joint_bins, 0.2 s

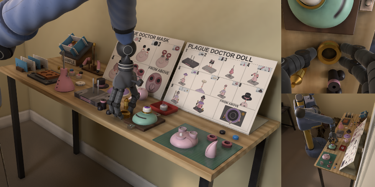R joints 42 131 -66 138 -59 8 -37, 222 -667 23, 0 0 -100, -80 60 0, 46, tips 0 -35 177, 15 33 178, -15 34 178. Torso joints 507. Base. Camera -953 -822 559, 93 7 -36, 10 -99 5

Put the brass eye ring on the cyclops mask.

128 128 128 128 128 128 128 45 128 133 127 128 125 127 128 124 127 128 128 128 128
